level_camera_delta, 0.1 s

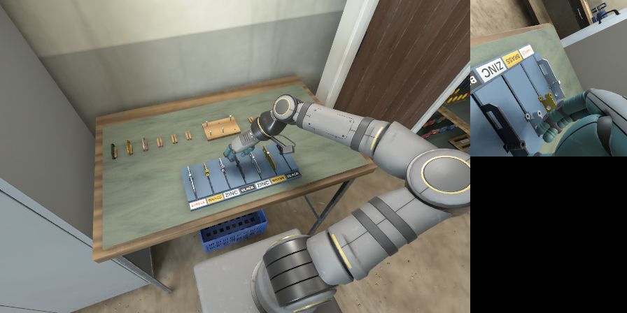R 8 548 428, -14 96 26, -94 -4 -34, 21, tips 13 23 105, 20 57 106, 8 56 105. Base. Camera 623, 0 79 61, 100 0 0

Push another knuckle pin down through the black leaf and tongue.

R482503552488521497504t500498500i500501500m498502500 B500500500
